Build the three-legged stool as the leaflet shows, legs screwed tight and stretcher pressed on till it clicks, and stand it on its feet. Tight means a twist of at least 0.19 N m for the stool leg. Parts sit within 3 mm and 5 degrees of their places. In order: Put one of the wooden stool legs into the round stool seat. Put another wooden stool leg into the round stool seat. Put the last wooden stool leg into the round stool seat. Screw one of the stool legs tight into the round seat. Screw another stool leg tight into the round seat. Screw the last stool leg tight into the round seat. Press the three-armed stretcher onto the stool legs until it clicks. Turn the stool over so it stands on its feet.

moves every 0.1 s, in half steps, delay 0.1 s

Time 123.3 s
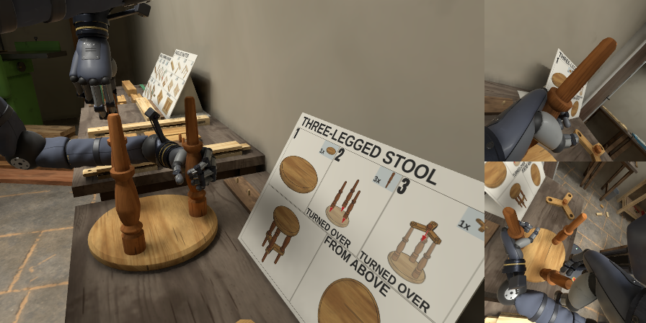C522 R428541433495593537512538408038t515520624i524573625m506573625r490540566l479539560e463484372 L474573412512513402402514489007t516488625i519467607m506466599r490467599l479458607e365571449

Lt503499500i500502494m499506487r501508485
Rt500508500i500492500m500493500 Lt501499500i499502494m500502490r501504488
Rt500511500i500489500m500489500 Li499501494m500499493r500501491l501501499
Rt500505500i500495500m500495500
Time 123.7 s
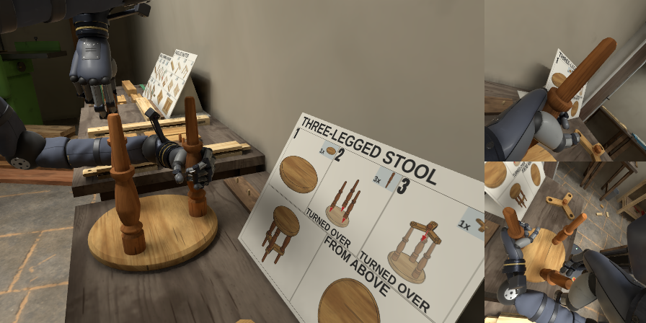C522 R428541433495593537512538408031t515523624i524569625m506570625r490540566l479539560e463484372 L474573412512513402402514489002t519488625i519470599m505473583r492476582l480462604e365571449

Rt501512497i499495498m500495498r500500499l500500499 Lt506499500i500501494m500498494r500499493
Rt503528490i498487496m500489495r500500497l500500497 Lt509499500i500501494m500498494r499500492
Rt506543478i497478491m499480490l501500497 Lt511499500i500500494m500498494r499500492
R500498498500528500500t506544476i497478491m499478489r500500497 L502502498i500500494m500497494
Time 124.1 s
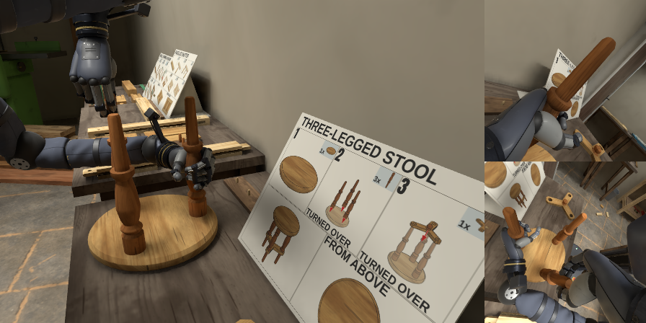C522 R428541433495593537512538408019t515531623i524563624m506566624r490540564l479539558e463484372 L474573412513512402402515489004t525490624i518471592m506470578r492475579l480462604e365571449

R498498500500574500500t507544475i496478491m499476489r500500497l501501497e500500500 L502506498t502499500i500499494l502501499
R496500499500606500500i495480492 L502508498t494499500i500499494m500498494r500500493
R496500499502616500500i495481492r500500497e510498489
R494500501504618501500t507540479i496483493m502478489r500500497l500500498 L502508498
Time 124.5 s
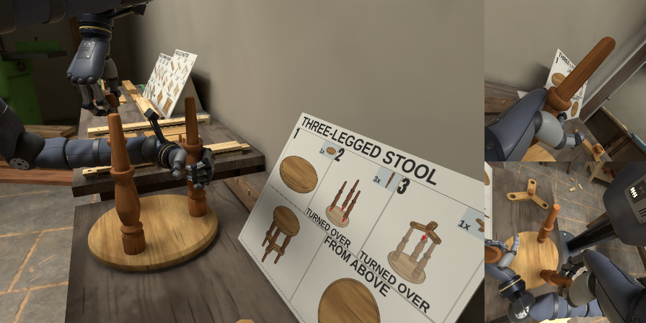C522 R428541433517593532459536416016t514532623i524561624m502564625r491540561l479540555e463484373 L474573411513513402402515489005t527490624i518470584m506469577r492475578l481462604e365571449

R495500505504618499500t505535483i497485494m503482491l500500498e515490482
R497500506504618499500t504531486i497487496m503485493r499501497l500500498
R499502506504618499500t503528489i497489497m501486494l500501498e524504473
R501502506502618498500t502525490i498490497m502487494
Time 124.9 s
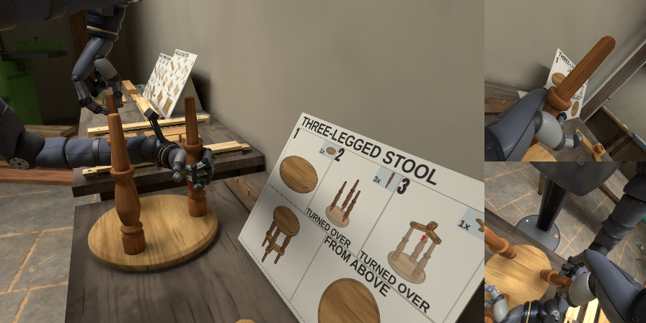C522 R427541433536593507409537479016t515532624i524561624m504565625r490541557l479540552e465483369 L474573411513513402402514489005t524490624i518470583m506469576r492475578l480462604e365571449

R503502507500618498500t502523492i498491497m501488495r500501499l500501499e520498475 L502508500
R505502507501616496500t502520493i498492498m501489496r500502499l500501499
R507502505501618496500i498493498m501488495 L502508498
R507502505500618498500t503522492i498492497m501487495 L502508500
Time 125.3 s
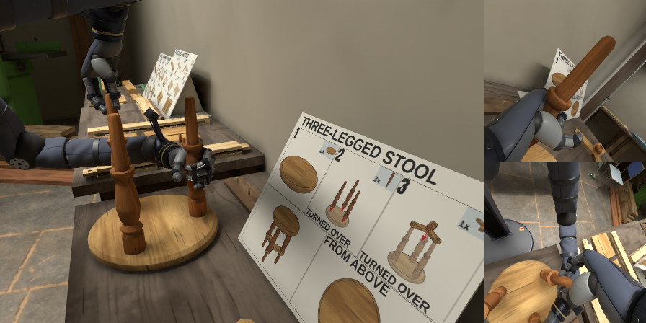C522 R427541434529593477426537557017t514531624i524561625m505565625r490542556l478541551e470483364 L474573411513513402402514489005t524490624i518470583m506469576r492475578l480462604e365571449

R510502503498618498500
R510502500498618498500t503525491i497491497m500486494e485442492 L502508498
R510502500498618500500t504527489i497490496m500484493e482450497
R510502498498618500500t504529488i497489496e493488503
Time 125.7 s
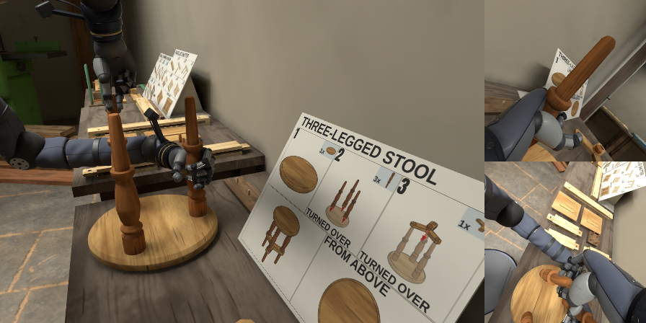C522 R427541434501593464497536593017t514531624i524561625m505566625r490543556l478542551e469473361 L474573411513513402402514489005t524490624i518470583m506469576r492475578l480462604e365571449

R511502496496618499500t504528488e506536511
R511502494496618501500t504529488i497488496m501483493e514572516
R509502493498618502500e503552519
R507502491498618502500
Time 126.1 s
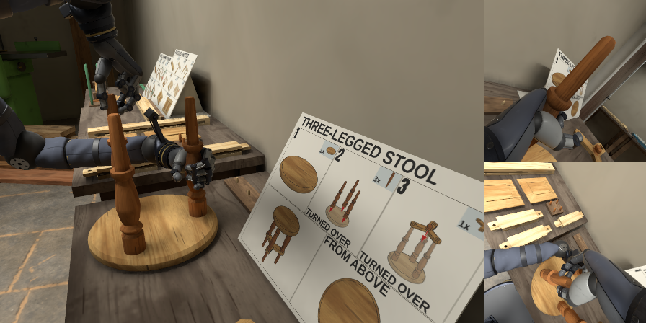C522 R428541434472593477570537561017t515531624i524561624m506566625r490543556l478542551e470478362 L474573411513513402402514489005t524490624i518470583m506469576r492475578l480462604e365571449

R505502491496618501500t503528488m500484493
R503502490495620503500t503527489i497489496
R502502490497618504500t503526489m499485493e478494523
R501502492500590502500e485498516
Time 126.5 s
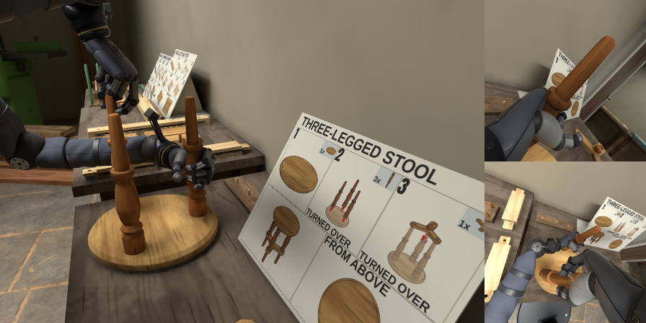C522 R428541434464593507592537484017t515531624i524562625m507565625r490543556l478542551e467480367 L474573411513513402402514489005t524490624i518470583m506469576r492475578l480462604e365571449

R501500496500544502500e493498507
Rt504528488m499485493
Rt504530488i498488496m499484493 L502508500
R500500498499500504500t504530487
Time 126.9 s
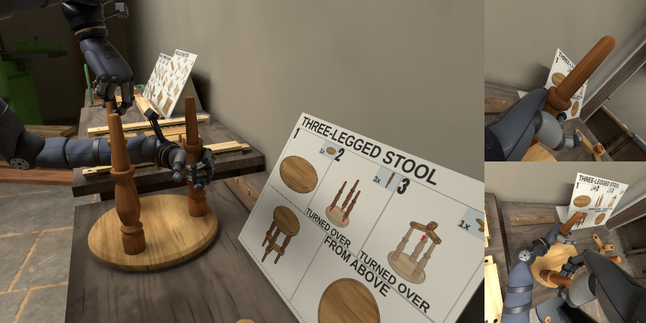C522 R428541434468593518583536457017t515531624i524561624m506565625r490543556l478542551e464479369 L474573411513513402402514489005t524490624i518470583m506469576r492475578l480462604e365571449

Rt504531487m500483492
Rt504530487
R503500496501496504500t502516495i499494498m500491497
R502500498501490504500t499500500i499500500m499500500
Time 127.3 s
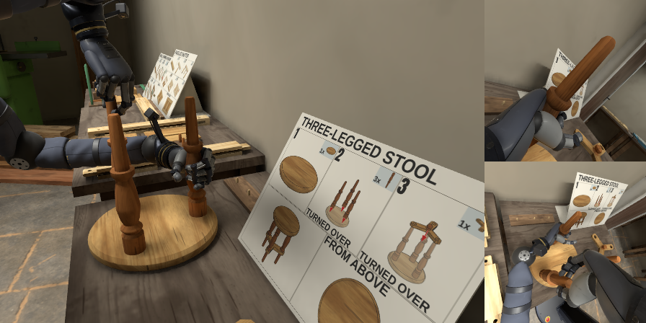C522 R428541434468593517583536457017t515531624i524561624m506565625r490543556l478542551e464479369 L474573411513513402402514489005t524490624i518470583m506469576r492475578l480462604e365571449

R502500500499462504500t499499500i500502500m500502500
R502500502500420502500t499498500i500503500m500504500
R501502504502392502500t500497499i500503500m500505500
R501502506502382502500t500493499i500506500m500506500r500499502l500499501e522508477
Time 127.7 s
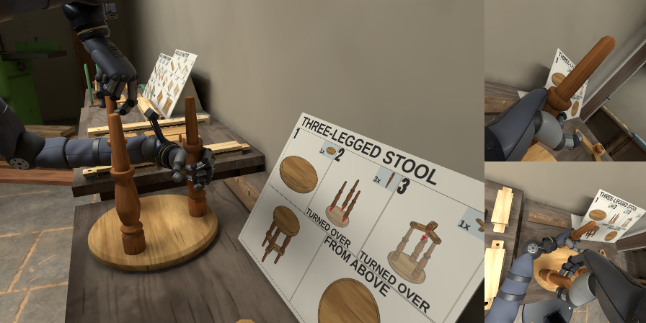C522 R428541433463593503593537492023t515528624i524565625m505567625r490543556l478542551e466479368 L474573411513513402402514489005t524490624i518470583m506469576r492475578l480462604e365571449

R499500508500382502500t500494500i500507500m501503500r500497503l501497503
R497500508500384500500i500507501m501502501r500498506l501498505
R497500506502384500500i500503501r500499504e519516481
R497500504502384500500r500500503l500500503
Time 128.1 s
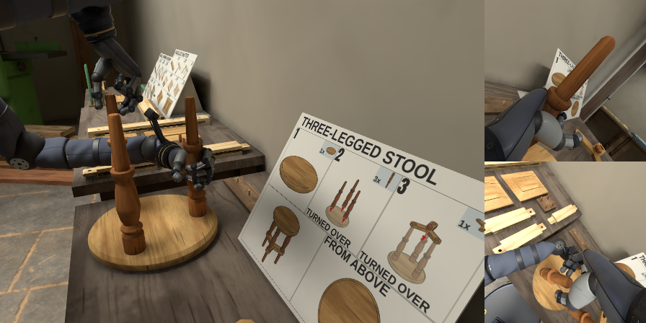C522 R428541434474593473565538567035t515522624i524572625m506571625r490540560l479539554e470482364 L474573411513513402402514489005t524490624i518470583m506469576r492475578l480462604e365571449

R496500501500384502500r500501504l500500503
R496500501500384502500
R496502501502384500500r500500502
R496502499502384500500r500500502l500500502e499526506
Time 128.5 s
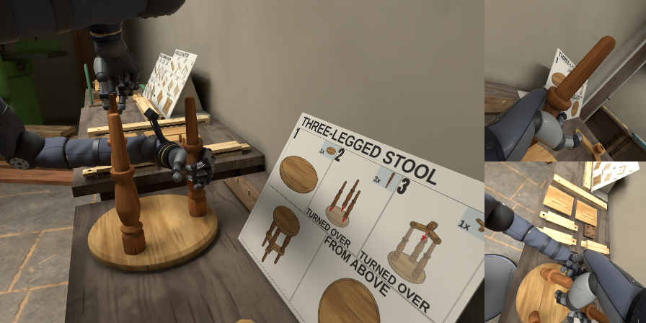C522 R427541434504593462490538592035t515522624i524572626m506571626r490541564l478539558e472488362 L474573411513513402402514489005t524490624i518470583m506469576r492475578l480462604e365571449

R497500495500382500500r500499501e495516509
R499500496500382500500e490498513
R499500496500384500500
R501500494500384500500e485508520
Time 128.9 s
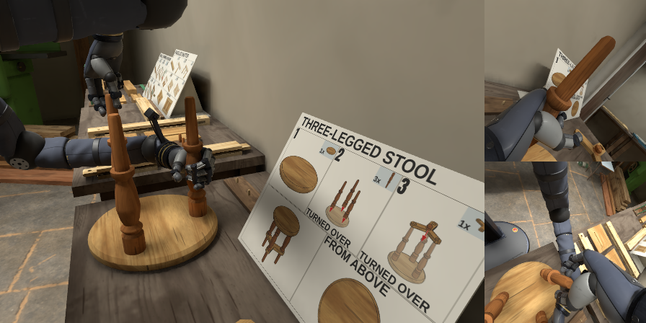C522 R427541434531593479423538551035t515522624i524572626m506571626r490540566l478539559e471491364 L474573411513513402402514489005t524490624i518470583m506469576r492475578l480462604e365571449

R501502492500384500500e483494520
R503500494500384500500e481490521
R505500495500384500500
R505502495500384500500e481484519
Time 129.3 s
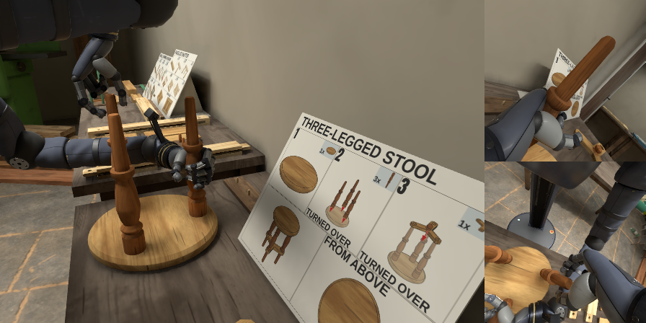C522 R427541433536593511411538473035t515522624i524572626m506571626r490540566l478539560e468491369 L474573411513513402402514489005t524490624i518470583m506469576r492475578l480462604e365571449

R507502497500384500500e481476517
R509500497500384500500
R509502497500382500500e489476506
R508502499498382500500e490466502
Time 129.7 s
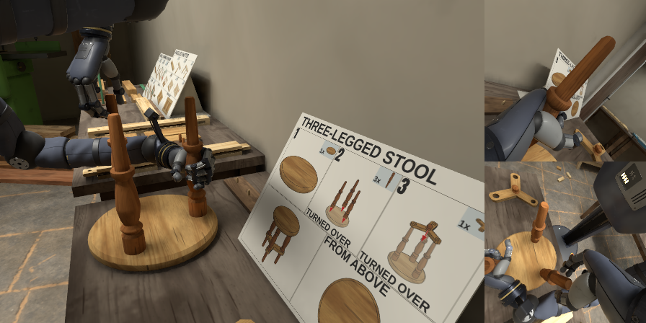C522 R428541433515593535464538415035t515522624i524572626m506571626r490540566l478539560e465489372 L474573411513513402402514489005t524490624i518470583m506469576r492475578l480462604e365571449

R506500501498410500500e494480501
R504500501500458500500
R504500501500490500500
hold
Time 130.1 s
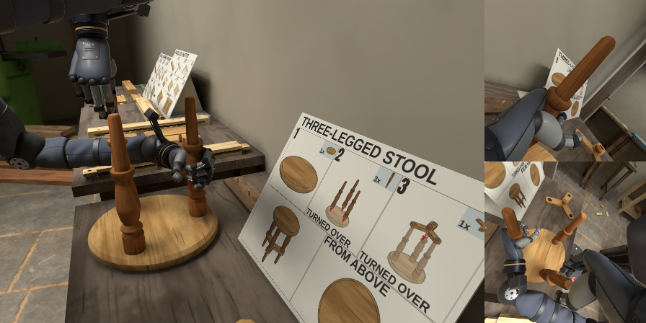C522 R428541433496593537511538408035t515522624i524572626m506571626r490540566l478539560e463484372 L474573411513513402402514489005t524490624i518470583m506469576r492475578l480462604e365571449

hold
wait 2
R504502503
hold
hold
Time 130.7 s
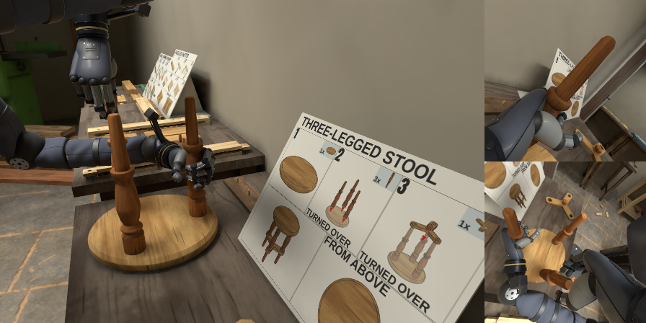C522 R428541433496593537511537408035t515522624i524572626m506571626r490540566l478539560e463485372 L474573411513513402402514489005t524490624i518470583m506469576r492475578l480462604e365571449

hold
Rt500508501i500494500m500494500
Rt500510501
Rt500504500i500494500m500494500
Rt500502500i500496500
Rt501513496i499493498m500494497r500500499l501500499
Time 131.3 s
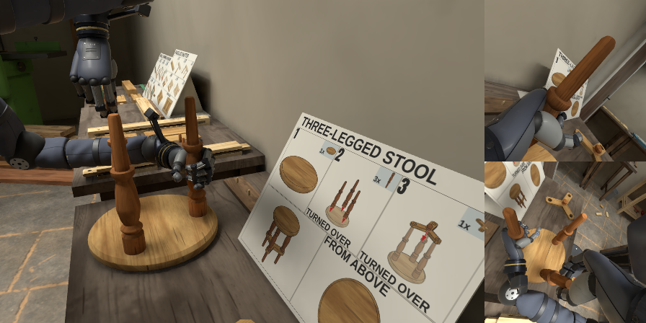C522 R428541433496593537511537408023t515529625i524567626m506566626r490540566l478539560e463485372 L474573411513513402402514489005t524490624i518470583m506469576r492475578l480462604e365571449

Rt503529489i498486495m500486494r500500497l501500497
Rt504531488i498486495m500485493
Rt503528488i498488496r500500497
R500500500500526500500t503530487m499483492r500500497l501500498
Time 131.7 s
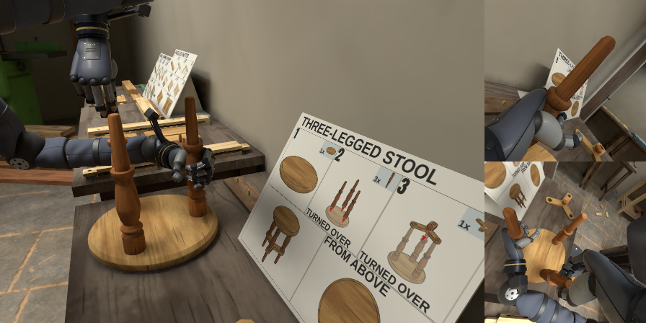C522 R428541433496593537511537408018t515531624i524562624m506566625r490540563l479539557e463485372 L474573411513513402402514489005t524490624i518470583m506469576r492475578l480462604e365571449

R498500500502572500500t503528488m499483493l501501498
R496500501502606500500t504531487i498488496m499482492r500500497l501501498e505500495
R495500503502616500500t505532485i497487495m499481491r500500497l500500498
R495500503502618500500t505534485i497486495m499480491l500500498e512492486
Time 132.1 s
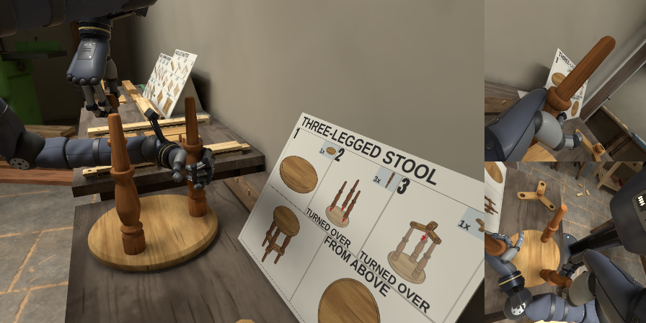C522 R428541433513593534468536412018t514531624i524562625m506566625r490540560l479540555e463485373 L474573411513513402402514489005t524490624i518470583m506469576r492475578l480462604e365571449

R497500506504618501500t505531486i497487495m499481491r500501497l500500498
R499500508502618498500t504530487i498488496m500482492l500501498
R501500508502618498500t504529488e519500479
R501500508502618498500t504528488i498489496r499501499l500501499e520496477
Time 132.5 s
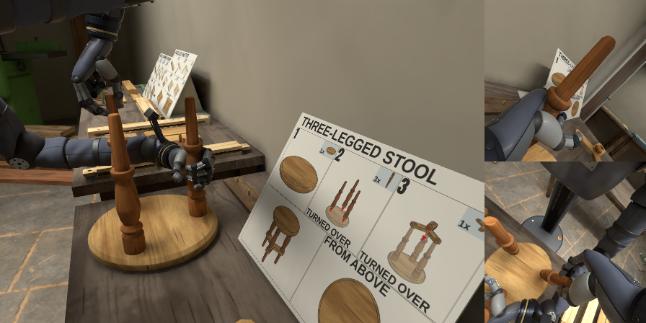C522 R428541433535593511412536469017t514532624i523562625m506566625r490541557l479540552e466484370 L474573411513513402402514489005t524490624i518470583m506469576r492475578l480462604e365571449

R503500509502616498500t504527489i498489496m499483492r499501499l500501499e518490476
R505500507501616496500t504526489r499502499e515490478
R507500507500618498500
R509500507500618498500t503526490m500483493
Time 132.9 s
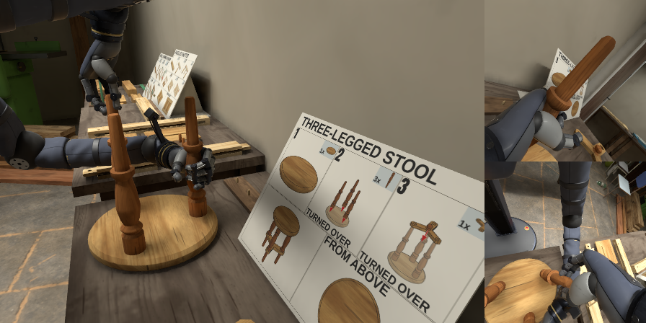C522 R427541434531593480420537548018t515532624i523562625m505566625r490542556l478541551e470484365 L474573411513513402402514489005t524490624i518470583m506469576r492475578l480462604e365571449

R509500505498618498500t503528488m500483492e494448487
R510500502498618498500t503529487i498487495m500482492e487444492
R512502500498618498500e486456496
R512502498498618500500e493488503 L502508498
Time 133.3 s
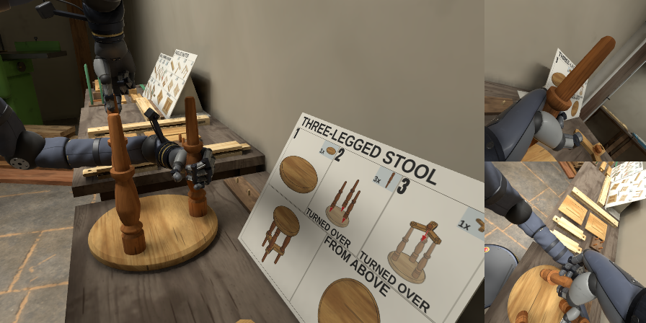C522 R427541434505593464487537592017t515532624i524562625m505566625r490543556l478542551e470475361 L474573411513513402402514489005t524490624i518470583m506469576r492475578l480462604e365571449

R511502496496620499500t504530487e502526510
R511502496496620501500e507562519
R509502493496618501500e500560524
R507502493496618501500
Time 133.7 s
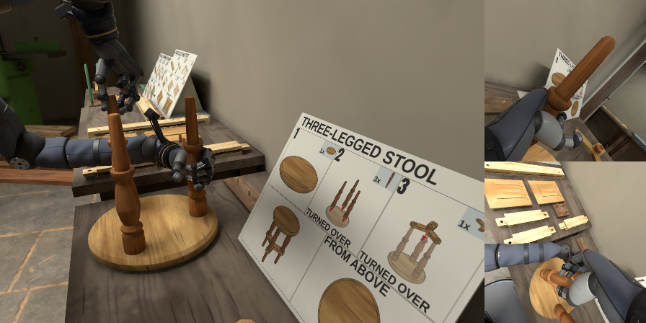C522 R428541434475593474563537568017t515532624i524562624m505566625r490543556l478542551e470479362 L474573411513513402402514489005t524490624i518470583m506469576r492475578l480462604e366571449

R505502491498618502500
R505500491498618502500
R503500490497618504500e481496521
R503500492497592504500t502530487i498488496
